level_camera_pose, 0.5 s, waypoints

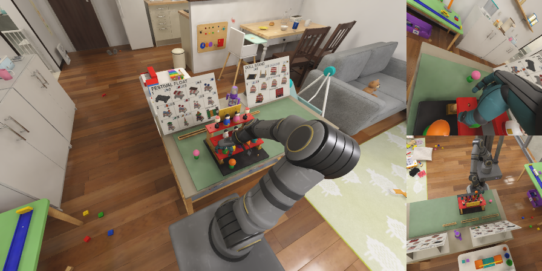R 97 611 432, 1 100 -1, -95 1 30, 30, tips 12 10 105, 13 69 105, 5 37 60. Base. Camera 728, 0 74 67, 100 0 0
R524653358501600499405501530030t500500500i500500500m500500500 B500500500

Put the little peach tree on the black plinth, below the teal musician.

R490658370500600500415500552031t500499500m500500501
